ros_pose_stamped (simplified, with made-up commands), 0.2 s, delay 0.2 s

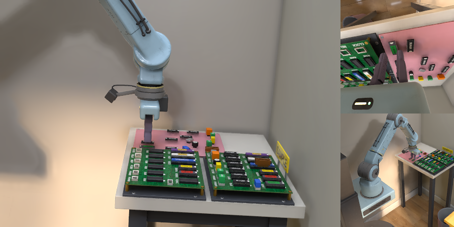R 602 151 37, 0 0 -100, -5 100 0, 21. Camera 630 -1143 416, 2 97 -24, 100 0 6
pose: {position: {x: 0.6019, y: 0.1510, z: 0.0369}, orientation: {x: -0.026, y: 1.000, z: 0.001, w: 0.001}}
gripper: {position: 0.0214}

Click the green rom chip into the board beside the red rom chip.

pose: {position: {x: 0.6024, y: 0.1518, z: 0.0197}, orientation: {x: -0.030, y: 1.000, z: 0.001, w: 0.001}}
